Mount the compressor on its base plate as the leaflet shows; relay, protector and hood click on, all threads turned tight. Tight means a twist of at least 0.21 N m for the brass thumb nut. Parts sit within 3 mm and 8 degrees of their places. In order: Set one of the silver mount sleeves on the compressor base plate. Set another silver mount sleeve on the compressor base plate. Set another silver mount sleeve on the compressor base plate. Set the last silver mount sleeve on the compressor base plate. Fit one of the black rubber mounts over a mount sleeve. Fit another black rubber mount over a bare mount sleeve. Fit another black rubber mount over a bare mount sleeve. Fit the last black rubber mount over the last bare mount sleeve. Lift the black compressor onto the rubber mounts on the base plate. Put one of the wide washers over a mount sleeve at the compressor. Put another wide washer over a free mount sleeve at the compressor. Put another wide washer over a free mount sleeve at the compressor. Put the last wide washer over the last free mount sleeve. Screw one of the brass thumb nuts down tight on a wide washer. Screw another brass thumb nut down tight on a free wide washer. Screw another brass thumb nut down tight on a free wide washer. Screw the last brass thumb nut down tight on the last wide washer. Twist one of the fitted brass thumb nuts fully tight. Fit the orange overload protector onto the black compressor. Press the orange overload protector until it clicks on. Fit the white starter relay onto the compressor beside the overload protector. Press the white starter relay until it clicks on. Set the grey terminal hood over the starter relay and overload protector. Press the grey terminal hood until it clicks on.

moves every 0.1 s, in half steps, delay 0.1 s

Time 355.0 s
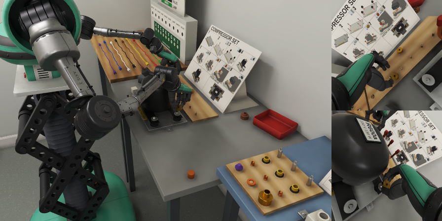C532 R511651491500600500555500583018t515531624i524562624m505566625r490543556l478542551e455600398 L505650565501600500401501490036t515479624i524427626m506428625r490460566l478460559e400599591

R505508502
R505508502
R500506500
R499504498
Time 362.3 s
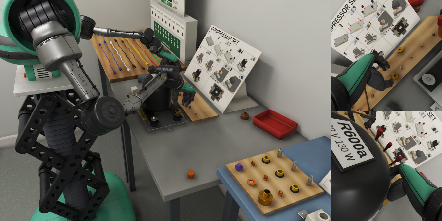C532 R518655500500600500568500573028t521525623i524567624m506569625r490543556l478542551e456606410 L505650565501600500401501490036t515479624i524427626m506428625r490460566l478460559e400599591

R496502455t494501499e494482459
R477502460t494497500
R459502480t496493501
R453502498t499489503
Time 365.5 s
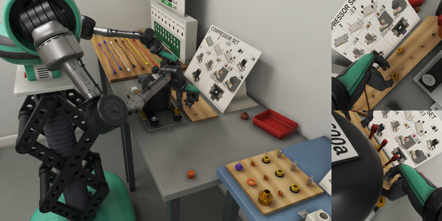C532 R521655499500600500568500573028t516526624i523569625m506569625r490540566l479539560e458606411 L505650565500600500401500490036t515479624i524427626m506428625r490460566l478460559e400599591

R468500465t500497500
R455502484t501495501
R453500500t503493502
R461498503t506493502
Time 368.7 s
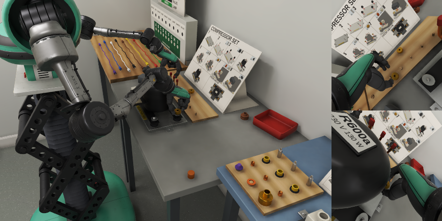C532 R511655492500600500580500560024t512527624i524564625m508569626r490541558l478540553e451605402 L505650565501600500401501490036t515479624i524427626m506428625r490460566l478460559e401599591

R501500497500408500500t501496500i499505500m499502500r500500502l501499504
R502500499503408501500t502498500i499504500m499500500r500500502e543468502
R502498499503414501500t503504500i500498500m499495499r500500507l501500506
R501498502503440501500t502505500i500496500m499494499r500499506l500500504
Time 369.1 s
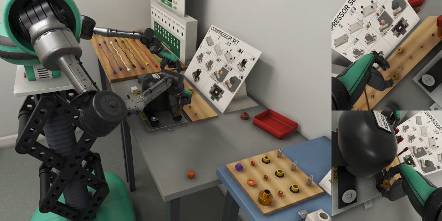C532 R512655491500600499530501595032t513523624i523569625m507571626r490541560l479539556e460596399 L505650565500600500401500490036t515479624i524427626m506428625r490460566l478460559e401599591

R502498499502468499500t501505500i500496500m499494499
R499500498t500499500i500496500m500495500
Ri500496500m500501500
Ri500498500m500501500
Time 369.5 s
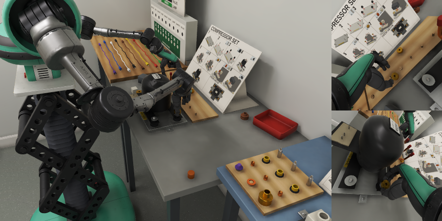C532 R512655491500600500501500600024t515527624i524565625m506566625r490540566l479539560e464595401 L505650565501600500401501490036t515479624i524427626m506428625r490460566l478460559e400599591

R500500500501506502500t501513497i499495498m499494497r500500499l500500499
R500500500498540501500t502523494i499491497m499488496r500500497l501500497
R500500500498576501500t501516496i499494498m500492498
R502498499499596498500t503518495i499493498m500491497r500500497l501501497
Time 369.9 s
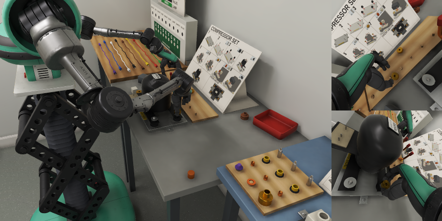C532 R511655491499600499511501599021t514528624i524563625m506565625r490540565l479539559e463595400 L505650565500600500401500490036t515479624i524427626m506428625r490460566l478460559e400599591

R502498499502600499500t506520493i498492497m500488495r500500497l501501497e451538499
R504498498502600499500t509523493i497490497m499485494r500500497
R505496497499596498500t513526491i497488496m499483493r500500497l500500498
R502496499499564498500t514528489i497485495r500500497l500500498
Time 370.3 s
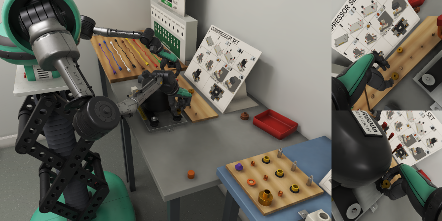C532 R511655491499600500571500570019t508530623i524563625m507566625r490540561l479540555e454602399 L505650565501600500401501490036t515479624i524427626m506428625r490460566l478460559e400599591

Rt516530488i497484494m499483492l500500498
Rr500501498l500501498
Rt517530488
hold
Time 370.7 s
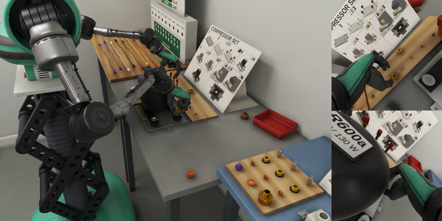C532 R512655491500600500588500548018t507531623i525563625m506564625r491540558l479540552e450607403 L505650565500600500401500490036t515479624i524427626m506428625r490460566l478460559e401599591

Rt518530487i496483493m500486494r499501499l500501499
hold
R497496504
Rt518530487i495482493r500502499
hold
Rt519531487
hold
R497496504500498500500t511516495i497490497m499493497
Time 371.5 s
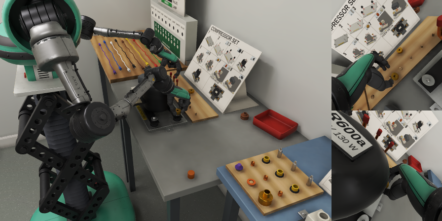C532 R512655491500600500587500548018t509530623i526563625m506563624r490543556l478542551e450607403 L505650564500600500401500490036t515479624i524427626m506428625r490460566l478460559e400599591

R497496504500494500500t499500500i500499500m500499500
R497496504500492500500t500499500i500501500m500501500
Rt501499500i500502500m501502500
R496498502501480502500t502499500i500502500m500502500
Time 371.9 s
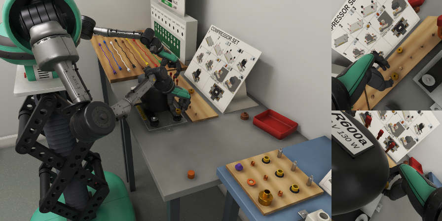C532 R512655491500600500585500552022t507528623i526565625m506565625r490543556l478542551e450606403 L505650565500600500401500490036t515479624i524427626m506428625r490460566l478460559e400599591

R496500502500446500500t502498500i500503500m500502500
R498500501500420500500t504496500i499504500m500504500r500498504l500499503
R500500500500410500500t506496501m500505500r500499504
R500500500501410502500i498502500m500503500r500498507l500498506
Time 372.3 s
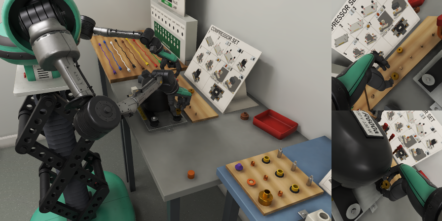C532 R511655492500600500558500582029t510525623i525568625m506569625r490542558l478541553e455600399 L505650565501600500401501490036t515479624i524427626m506428625r490460566l478460559e400599591

R499500498501410502500t503500501m500499500
R500498500501426502500t502506500i499495500m500495500r500499506l501499505
R500498500503454501500
R500500500500480500500t501506500i500495500m500495500
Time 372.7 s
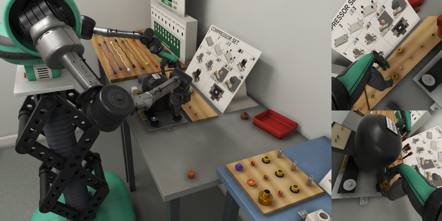C532 R511654492500600500506500600027t514525625i524567625m506568625r490540565l479539559e464593400 L505650565500600500401500490036t515479624i524427626m506428625r490460566l478460559e400599591

R500498500500494500500t501500500i500495500m500495500
Ri500495500m500495500
R500500500i500495500m501500500
R499502498500522500500t501515496i499495498m500495497r500500499l500500499
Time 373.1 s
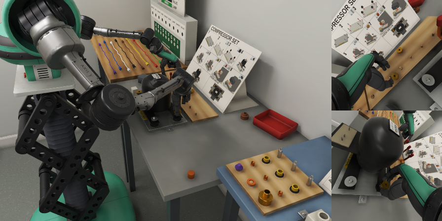C532 R512654492500600500501500600024t516524625i524562626m506564626r490540566l479539560e465593401 L505650565500600500401500490036t515479624i524427626m506428625r490460566l478460559e400599591

R499502498500560500500t502528491i498491496m499490495r500500497l500500497
R499500498500588500500t503532488i498488495m499487494e462516476
R502498499500598500500t504526491i498490496m499487495r500500497
R504498500500600500500t508528490i498489496m499483493r500500497l501501498
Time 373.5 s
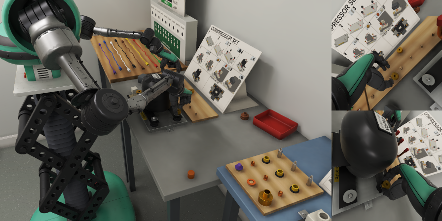C532 R511655492499600500543500590019t510529623i524560625m507567625r490540563l479539557e461595398 L505650565501600500401501490036t515479624i524427626m506428625r490460566l478460559e400599591

R506498499499602498500t512530489i497489496m499480492r500500497l501501498
R507496497499582498500t515531488i497489496m499478491r500500497l501501498
R506496495499544498500t519531488m499478490r500500497l500500498
R508496494t521531488m498477489l500500498
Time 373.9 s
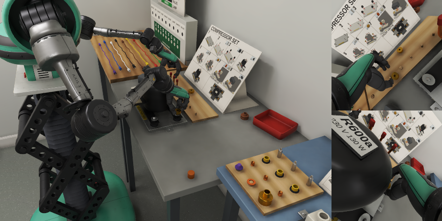C532 R510655492499600501586500550016t503531622i525558624m507568626r490540560l479540554e452605402 L505650565501600500401501490036t515479624i524427626m506428625r490460566l478460559e400599591

Rt522531487i496490496r500501497l500500498
R508496494499504498500t523531487l500501498
Rt524531486i496489495
hold
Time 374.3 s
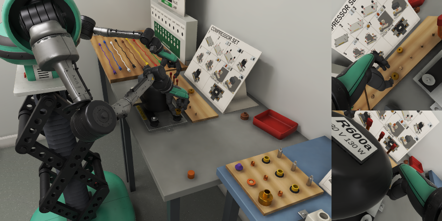C532 R510655492500600501587500549016t504531623i525558624m506567626r490541557l479541552e451606403 L505650565501600500401501490036t515479624i524427626m506428625r490460566l478460559e400599591

Rt525532486r499501499l500501499
R508496494497500499500t511517496i498494498m500488496r500501500 L500512500
R508498489497494499500t483490503i501502501m500501500r500500501l500499500 L499534498
R500498487498492501500t479481506i501502501m500505501r500499501l500499501 L496548497
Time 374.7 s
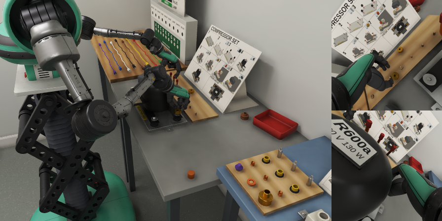C532 R512654493500600501587500549000t528548618i524557624m506563625r490542556l478542551e451606403 L505652565500600500401500490036t515479624i524427626m506428625r490460566l478460559e400599591

Rt479481504i501503500m500506501 L498550496
R502492486t480481504i501503500m500505501 L498540496500500500500t500495500i500506500m500505500
R507476488496498500500t481481503i501503500m500504500 L500526496
R525466510t481482502i500506501m500505500 L501512497t500495500i500506500
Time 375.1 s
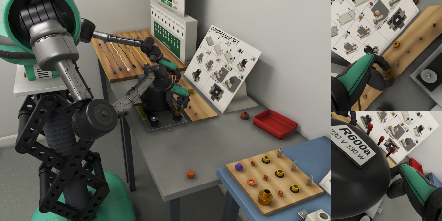C532 R511652493500600501586500551017t517533623i525560624m505570626r490541557l478541552e452605403 L505661565500600500401500490032t515477624i524430626m506430625r490460566l478460559e400601588

R546474549t496488501i499510501m500505500r500500504l501499504 Lt500496500i500506500m500505500
R563488576t505494501m501502499r500499504l501499503 Lt500496500i500506500
R566498588500500500500t508499501i499506500m501499499 Lt500499500i500502499m499500500
R559502591t507501500r500500502l501498503 Lt501486497i499506498m500504498r500500498l501500499
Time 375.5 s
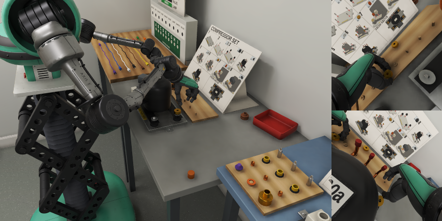C532 R521648502500600500585500552037t509520624i524570625m506574626r490540561l479540555e459606412 L505662565500600500401500490024t515474625i524436626m506435625r490460566l478460559e400602588

R550502596r500500502 Lt503474491i498511496m500510496r500500497l501500497
R538502602t502501500r500500502 L499496498t504467486i497516494m500514493
R522504607r500500502l500500501 L502490499t504469487i497517494m499514494r500500497
R507504612r500500502l500501501 L500480500t504469487i497519493m499516493r500500497l500500498
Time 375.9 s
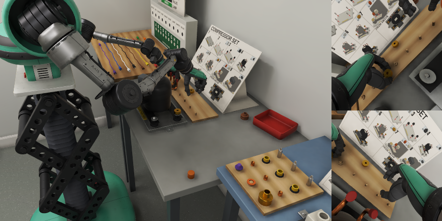C532 R531649525499600500585501552036t514521624i524572625m506573625r490540564l479538558e467605439 L505662565500600500401500490021t515470624i523435626m506435624r490460563l479460556e400602588

R498504612r500500502 L500466500t503472490i498518494m499514495l500500498
R494502598r500500502l500501501 L495454494500502500500t502479493i499515496m500510497r500500497l500499498
R492502577l500500501 L490446483500508500500t502478493r500500497l501499498e498482519
R495500549l500500501 L481454465500518500500t502474491i497516495m500512495l500499498
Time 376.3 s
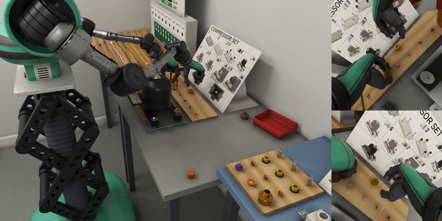C532 R531650544500600499585501552036t514521624i524572625m506573625r490540566l479539559e468601455 L504655564500600500400500491021t515471624i524435626m506436625r491460560l479460554e400600589

R497500521 L473472449500526500500t503471489i497517494m499513494r500499498l500499498
L466490439500532500500t504468486i497519493m499515493l500499498
L464498435500534500500r499499498
L469498444498530501500t504468487m500514494r499499499
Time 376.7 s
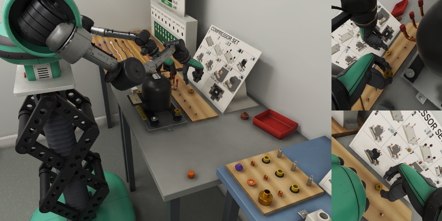C532 R531650548500600500585500552036t514521624i524572625m506573625r490540566l479539559e467599461 L499650554501600500400501510020t515471624i525436626m506436625r491459558l479458552e398598592

L475500457499522503500l500500499
L485498474500514500500
L494498487500506500500r500498499
L498500496
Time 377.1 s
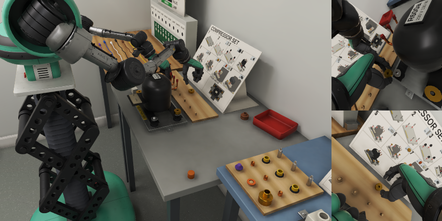C532 R531650548500600500585500552036t514521624i524572625m506573625r490540566l479539559e467599461 L494649545500600500403500524020t515471624i526436626m506436625r490459557l478458551e397598593

hold
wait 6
R502500499500502500500
R502502499
hold
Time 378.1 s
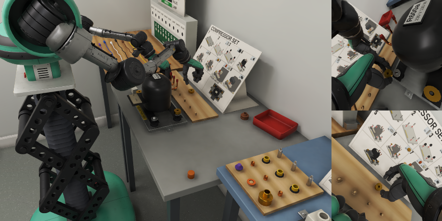C532 R531650548500600500586500551036t514521624i524572625m506573625r490540566l479539559e467599461 L494650545500600500403500524020t515471624i526436626m506436625r490457556l478458551e397598593

Lt505468487
hold
L499498498
L495500489i495520492
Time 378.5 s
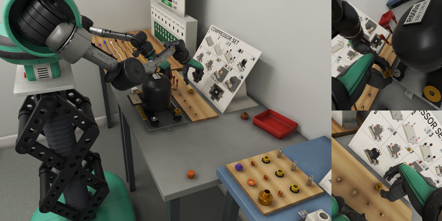C532 R531650548500600500586500551036t514521624i524572625m506573625r490540566l479539559e467599461 L494650545500600500403500524020t515471624i526436626m506436625r490457556l478458551e397598593

L490502478
L488506475
L490508480
L497508490
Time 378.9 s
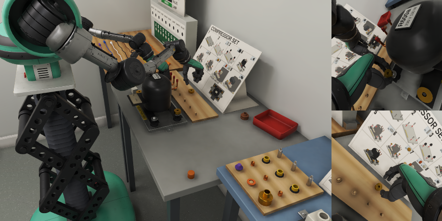C532 R531650548500600500586500551036t514521624i524572625m506573625r490540566l479539559e467599461 L492651541500600500403500524020t516471624i523436626m506436625r490457556l478458551e396600591

L502508499
L504508505
L504508503
L502506499
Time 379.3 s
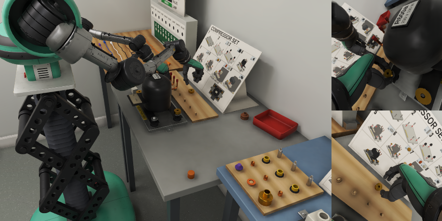C532 R531650548500600500586500551036t514521624i524572625m506573625r490540566l479539559e467599461 L493653541500600500403500524020t516471624i523436626m506437625r490457556l478458551e396600591

L499504498
L499502498
hold
Li498519493m499512495
hold
R502498495 L500502500500506500500
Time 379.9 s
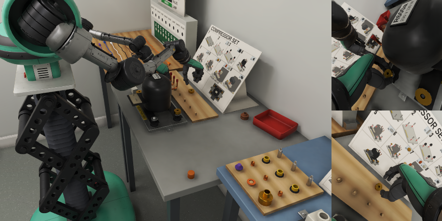C532 R531650548500600500586500551036t514521624i524572625m506573625r490540566l479539559e467599461 L493653541500600500403500524020t516472624i524436626m506437625r490457556l478458551e396601591

R508498476 L499502498500534500500
R519500451 L499502498501560502500t502475491i497515495m500509496
R531502421e513512434 L500502500501554502500t501491498i499505499m500503499
R538500404 L498502501498530501500t500501500i500499500m500499500
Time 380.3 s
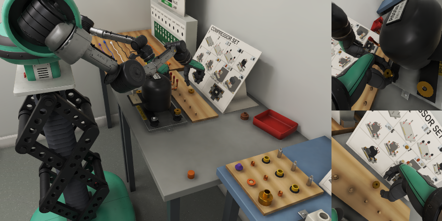C532 R532650543500600500586500551036t514521624i524572625m506573625r490540566l479539559e468600457 L493653541500600500410500544020t516472624i525436626m505437625r490457556l478458551e398597593

R533500411 Lt500501500i500499500
R524498435 L496500502500498500500t500501500i500498500m500498500
R512500465 L496500502500472500500t500502500i500498500m500498500
L498500501500446500500t500504500i500495500m500495500r500501501l500501501
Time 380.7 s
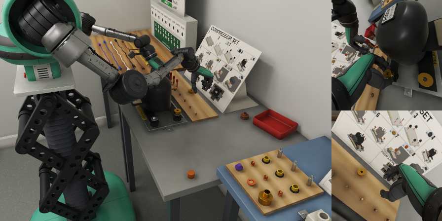C532 R539650526500600500586500551036t514521624i524572625m506573625r490540566l479539559e470602443 L493653541500600500416500555025t516474624i525434626m505435625r490457556l478458551e399595594

R500498500 L500498500500432500500t499503500i499496499m501495500r500501502
L502498499502434499500t499501500i499498499m501496500r500502506l500501504
L508498498502456499500m501499501r500501504l500501504
L513502500m500501500r500503504l501501506
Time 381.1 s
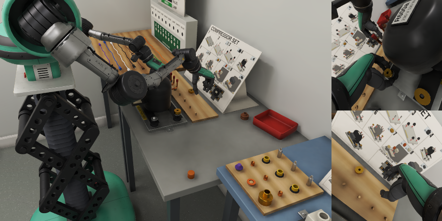C532 R540650525500600500586500551036t514521624i524572625m506573625r490540566l479539559e470602442 L492653541500600499401500516033t515477624i524430625m506429625r490459558l478459552e396601590

L520502515m500501500r500502503
L526500525r500501503l500500503
L537498522l500500502
L544498503t499494499r500499502
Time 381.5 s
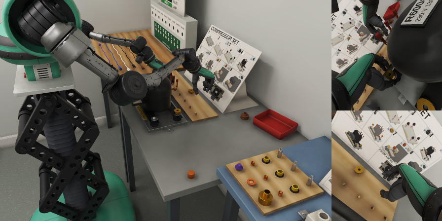C532 R540650525500600500586500551036t514521624i524572625m506573625r490540566l479539559e470602442 L496654544499600500400499508036t516481625i524430625m506430625r490461563l479461558e398602588

L539498479t501494499
L524498462t502493499e530504479
L503498454t505494500r500500501
L481500456
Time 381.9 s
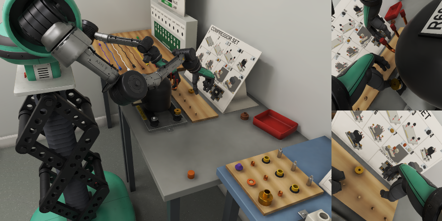C532 R540650525500600500586500551036t514521624i524572625m506573625r490540566l479539559e470602442 L503654542500600500400500509030t510475623i524430625m506430625r490460565l478461559e404603585

L462502472t507502501
L453504494t505506501
L459504520t503508501
L472504538t499510501
